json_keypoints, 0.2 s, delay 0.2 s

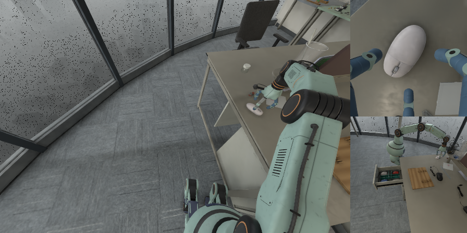R 609 -239 262, -1 1 -100, 71 -71 -1, 87, tips 0 -52 147, 45 26 147, -45 26 147. Base. Head 9 57. Camera 53 221 845, 54 9 -84, 16 -99 0
{"arm": {"points": [609.5, -240.2, 382.1, 570.8, -201.1, 262.7, 646.5, -277.1, 261.5], "thumb": [0.0, -51.9, 146.6], "index": [44.5, 25.9, 146.7], "middle": [-44.6, 25.9, 146.6]}, "base": [0.0, 0.0, 0.000], "head": [0.160, 0.989]}

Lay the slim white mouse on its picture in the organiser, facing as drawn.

{"arm": {"points": [608.3, -239.7, 353.4, 569.4, -200.7, 234.0, 645.7, -276.8, 232.9], "thumb": [0.0, -52.5, 146.6], "index": [44.8, 26.1, 146.7], "middle": [-44.9, 26.1, 146.6]}, "base": [-0.1, 0.0, 0.000]}
